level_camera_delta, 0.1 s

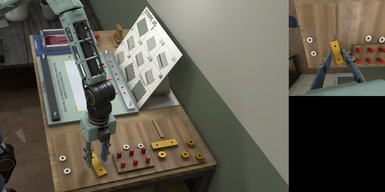R -56 891 742, -1 100 0, 84 1 54, 43. Base. Camera 943, 7 63 77, 99 -12 0

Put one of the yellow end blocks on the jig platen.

R501505499501500499500
